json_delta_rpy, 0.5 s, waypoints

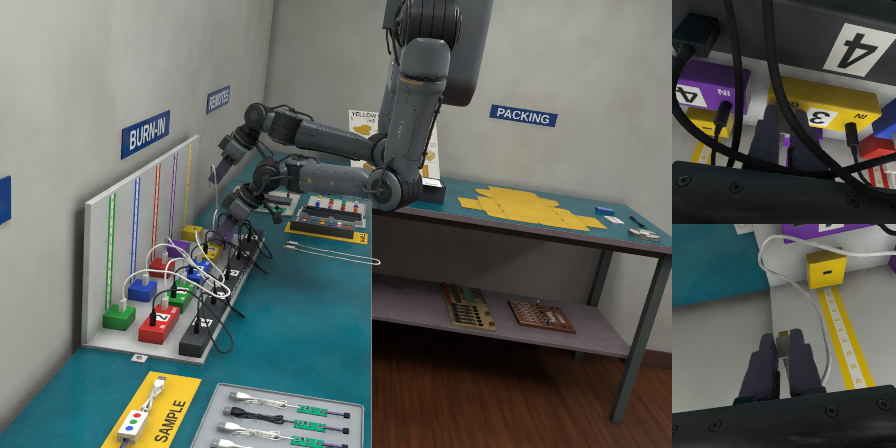R 503 -153 157, 50 0 -86, 0 100 0, 15. L 449 12 50, 52 0 -86, 0 100 0, 15. Base. Camera 153 1532 605, 1 -95 -30, -99 -5 14

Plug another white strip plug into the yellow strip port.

{"right": {"position": {"x": -0.2, "y": 0.2, "z": 0.1}, "rotation": {"roll": -0.3, "pitch": -0.8, "yaw": 0.1}, "grip": 0.00}, "left": {"position": {"x": 0.1, "y": 0.0, "z": 2.0}, "rotation": {"roll": 0.2, "pitch": 0.3, "yaw": 0.0}, "grip": 0.28}, "base": {"forward": 0.0, "left": 0.7, "turn_left": 0.0}}
